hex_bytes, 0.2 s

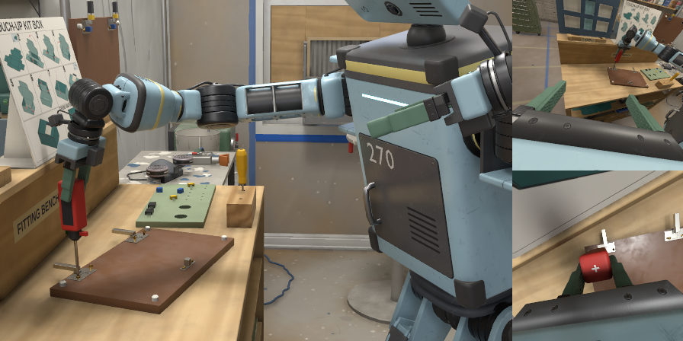R -387 381 1334, -25 96 8, 31 0 95, 42. L 173 138 814, -82 39 42, 46 1 89, 110. Base. Camera 600, 0 24 97, 100 0 0

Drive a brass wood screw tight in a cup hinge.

8097F9807800800800B3E800800800800800800000800800800
